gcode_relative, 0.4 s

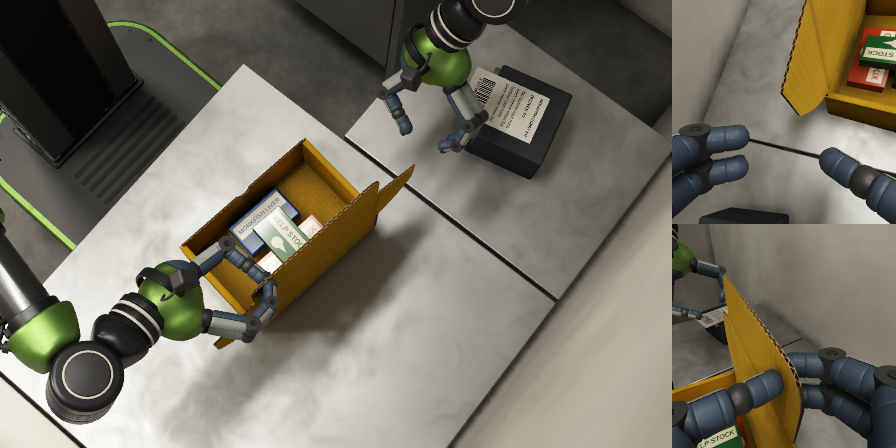R 593 -92 1043, 54 78 -31, 84 -53 15, 0, tips 0 -8 128, 12 8 130, -12 8 130. L 604 184 959, 41 -54 -73, -91 -21 -36, 45, tips 0 32 129, 12 -31 131, -12 -31 131. Base. Camera 764 -189 2030, -16 19 -97, 76 65 1

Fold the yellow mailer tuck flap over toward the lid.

T1 G91 G1 X0.0 Y0.0 Z-0.3
T2 G91 G1 X0.0 Y0.0 Z0.0 A0.0 B0.0 C0.0 S46.1
